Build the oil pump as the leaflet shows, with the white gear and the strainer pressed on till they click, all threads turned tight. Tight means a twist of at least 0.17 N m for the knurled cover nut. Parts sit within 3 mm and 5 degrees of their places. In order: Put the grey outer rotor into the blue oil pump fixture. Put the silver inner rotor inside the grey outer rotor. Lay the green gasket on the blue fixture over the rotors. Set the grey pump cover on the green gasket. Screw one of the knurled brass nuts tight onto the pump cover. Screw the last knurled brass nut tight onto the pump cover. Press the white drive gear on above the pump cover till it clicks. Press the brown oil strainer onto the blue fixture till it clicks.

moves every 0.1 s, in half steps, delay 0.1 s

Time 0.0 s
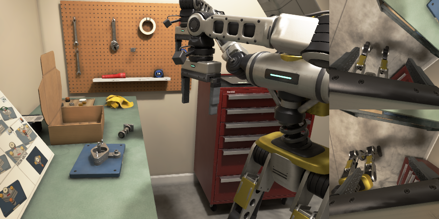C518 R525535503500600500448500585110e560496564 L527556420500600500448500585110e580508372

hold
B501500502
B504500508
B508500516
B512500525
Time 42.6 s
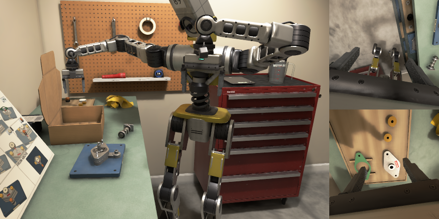C518 R374594604500600500596500528085e442527627 L534556460500600500407500537110e606511462

R426522435502512501500
R439522419502510501500
R455534431502508501500
R472546452
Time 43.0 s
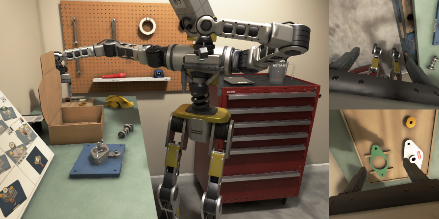C518 R359599592501600500598499520085e429532612 L534556460500600500407500537110e606512462

R487548477499502502500
R496542492
R498524499
hold
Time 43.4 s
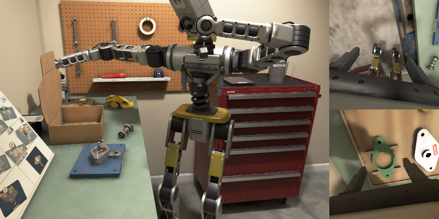C518 R356608588500600500598500519085e424536605 L534556460500600500407500537110e606512462

R500500500
hold
hold
R500518500500502500493
R500534500500504500491
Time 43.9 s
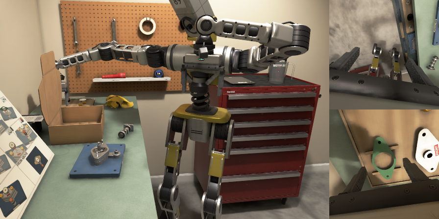C518 R356609588500600500598500519085e424536605 L534556460500600500407500537110e606512462

R500536500
R500528500
hold
R500504500
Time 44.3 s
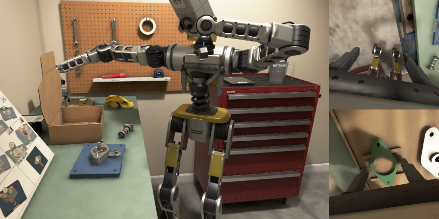C518 R356616588500600500599500517076e423537602 L534556460500600500407500537110e606512462

hold
hold
hold
R500500500500500500484
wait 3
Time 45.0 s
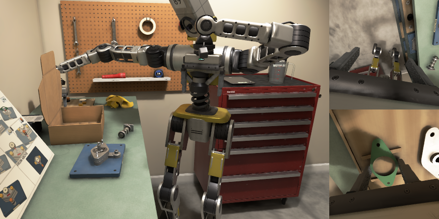C518 R356616588500600500599500517063e423537602 L534556460500600500407500537110e606512462

hold
R500500500500500500496
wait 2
R500476500
R503452502
R518432520e523482547
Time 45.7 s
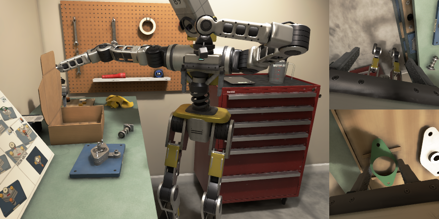C518 R356613588500600500599500517062e423537603 L534556460500600500407500537110e606512462

R536428536e537474566
R554440556500502500500e554468580
R568456563e561466581
R582462551
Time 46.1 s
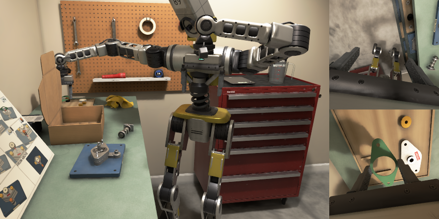C518 R365599596499600500599501516062e431531616 L534556460500600500407500537110e606512462

R591464523499502497500
R592468483499504497500
R589472452
R584476434e534482521
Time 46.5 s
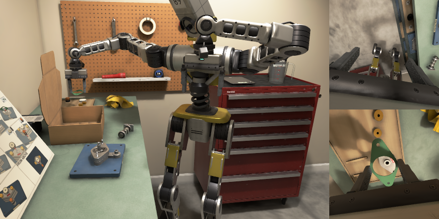C518 R384592598499600500599500515062e446524629 L534556460500600500407500537110e605512462

R583478428500502500500e524488514
R579478423e513492506
R576482421499502497500
R570486415
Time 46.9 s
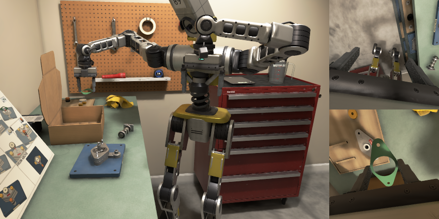C518 R401587583499600501599501514062e452520633 L534556460500600500407500537110e605512462

R566490410498502499500
R560494408
R554498404498502499500
R547502399
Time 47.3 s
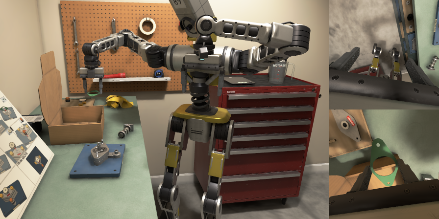C518 R414585564499600500599501512062e447519629 L534556460500600500407500537110e606512462

R541504397e429534434
R537508397500502500500e427544423
R532510396e429552413
R531512395500504500500
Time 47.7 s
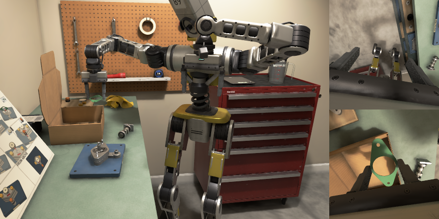C518 R423586542500600500599500511062e432526616 L534556460500600500407500537110e606512462

R531510395
R531512395
R531512395
R532512393498502499500
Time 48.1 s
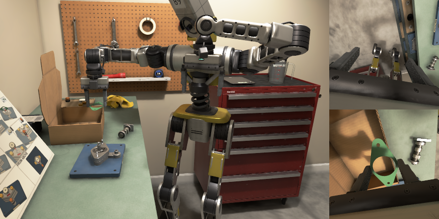C518 R429588519500600501600500510062e420539593 L534556460500600500407500537110e606512462

R532510393
R531510395
R532512396499502502500
R532512396
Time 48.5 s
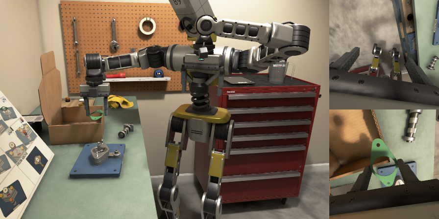C518 R435591497500600500600499508062e418550568 L534556460500600500407500537110e606512462

R531510395
R531510395e534504400
R531512395500502500500
R530512399
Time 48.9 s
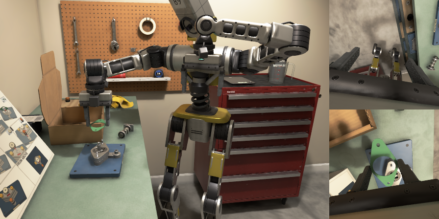C518 R441593474500600501600500507062e424554545 L534556460500600500407500537110e606512462

R526516409497502501500
R518526438
R508536467
R501536488
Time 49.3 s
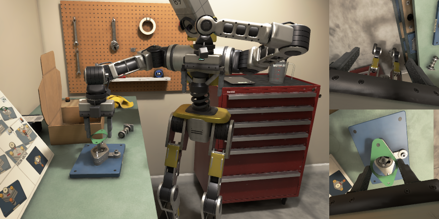C518 R446597458500600500600500506062e433554528 L534556460500600500407500537110e606512462

R499526497
hold
R499504502
hold
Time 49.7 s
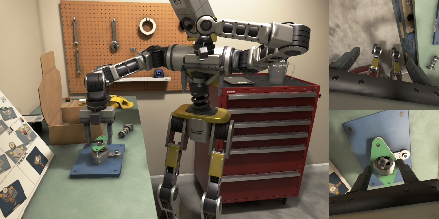C518 R446602457500600500600500506062e434556528 L534556460500600500407500537110e606512462

hold
hold
R500506500
R500510500
R500512500
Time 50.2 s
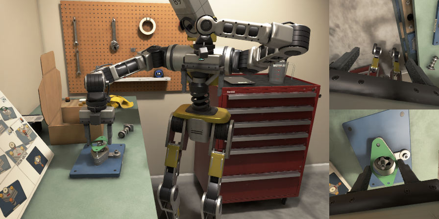C518 R446603457500600500600500506062e434557528 L534556460500600500407500537110e606512462

R500510500
R500510500
R500514500
R500518500
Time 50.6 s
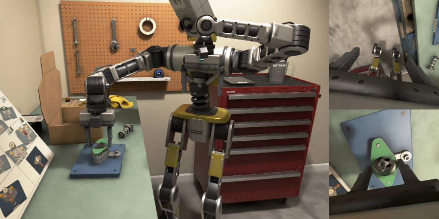C518 R446605457500600500600500506062e434557528 L534556460500600500407500537110e606512462

R500518500
hold
hold
hold
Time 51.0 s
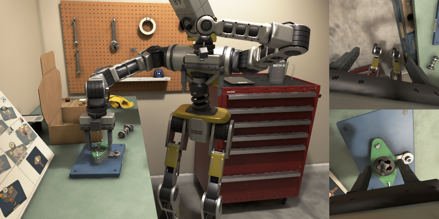C518 R446608457500600500600500506062e434559528 L534556460500600500407500537110e606512462

R500500500500500500510
hold
hold
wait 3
R500476500
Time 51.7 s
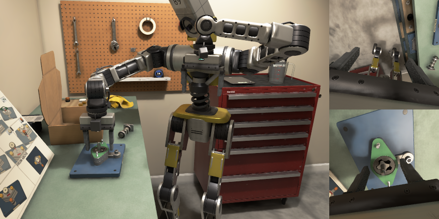C518 R446608457500600500600500506072e434559528 L534556460500600500407500537110e606512462

R499450502
R492430516500494500500
R481430538500488500496
R469452566500478500500
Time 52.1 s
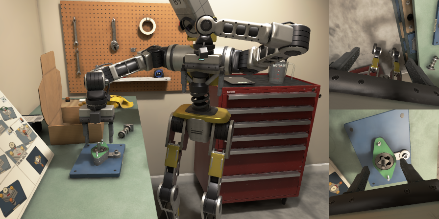C518 R446599458500600500600500507072e433555529 L534556460500600500407500537110e606512462

R456478589500470500500
R451492600503466499500
R453494601503466499495
R453496601501468498500
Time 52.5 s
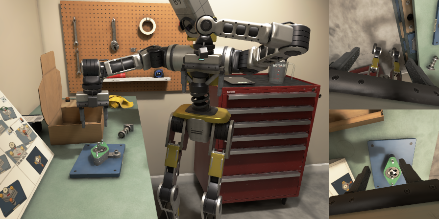C518 R437592476500600500596501527068e423553545 L534556460500600500407500537110e606512462

R451494600500468500500
R451494600500466500500
R453494601501466498495
R453494601503466499500
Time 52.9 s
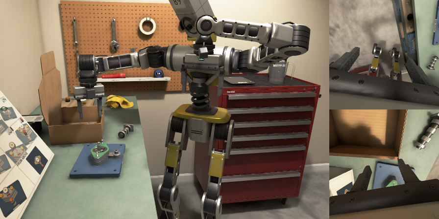C518 R427591497499600499587501550063e418549568 L534556460500600500407500537110e606512462

R451492600500468500500
R451494600500468500500
R451494600501466498496
R452494598503466499500
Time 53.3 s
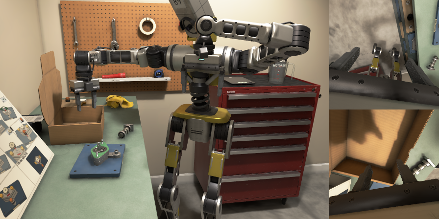C518 R417589519500600499572501569058e419540591 L534556460500600500407500537110e606512462

R451492600502466501497
R451492600500466500500
R453494601500466500500
R451494600500466500500e546470560
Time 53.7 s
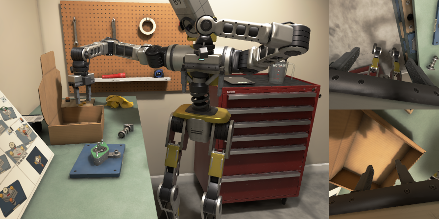C518 R407588540500600500553500585051e427529610 L534556460500600500407500537110e606512462

R451494600500466500495
R452498598500466500500
R454506599502466501500
R453520597502466501500
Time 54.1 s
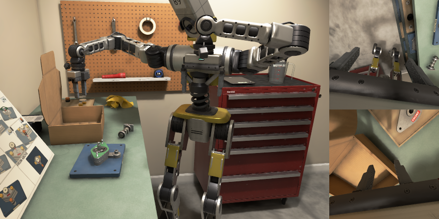C518 R397587562500600499531501595046e437523621 L534556460500600500407500537110e606512462

R455532595500468500500
R455544590500470500500
R459552581502472501500e507518512
R472558558502478501500
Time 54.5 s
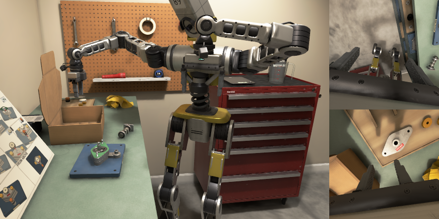C518 R388593582500600499508501600046e443522626 L534556460500600500407500537110e606512462

R482560536502486501500
R492554516
R497544505
R500526500500500500500
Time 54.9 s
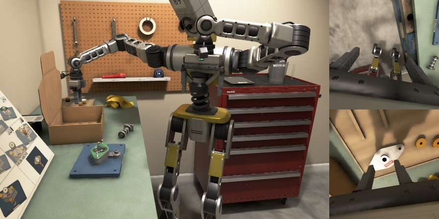C518 R384606591500600500497500600046e442525626 L534556460500600500407500537110e606512462

hold
hold
hold
hold
